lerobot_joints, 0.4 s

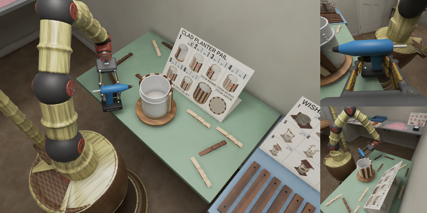R joints -37 27 14 107 -15 92 -19, 321 131 135, -50 -71 -49, -85 50 15, 54. Torso joints 123. Base. Camera 23 -472 1001, 40 38 -83, 69 -72 0
{"j1.pos": -37.2, "j2.pos": 26.5, "j3.pos": 13.8, "j4.pos": 106.5, "j5.pos": -15.2, "j6.pos": 92.2, "j7.pos": -19.3, "grip.pos": 41, "t1.pos": 122.6, "forward.pos": 0.0, "left.pos": 0.0, "turn_left.pos": 0.0}

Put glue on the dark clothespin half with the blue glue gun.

{"j1.pos": -41.5, "j2.pos": 37.0, "j3.pos": 10.5, "j4.pos": 92.0, "j5.pos": -24.8, "j6.pos": 96.7, "j7.pos": -24.0, "grip.pos": 40, "t1.pos": 122.6, "forward.pos": 0.0, "left.pos": 0.0, "turn_left.pos": 0.0}
